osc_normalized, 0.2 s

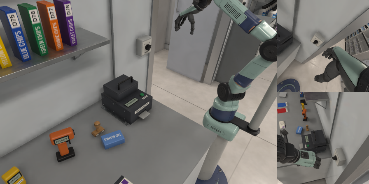R 339 114 396, -5 0 -100, 100 0 -5, 78, tips 15 0 124, 21 92 126, 4 94 125, -13 95 122, -28 95 107. Camera -168 1086 754, 52 -61 -60, -75 -66 3

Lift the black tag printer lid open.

[-0.005, 0.252, -0.166, -0.009, 0.230, 0.016, -0.17, 0.000, 0.043, -0.002, 0.000, -0.047, -0.003, 0.000, -0.056, 0.000, 0.000, -0.061, -0.001, 0.003, -0.086, 0.012]
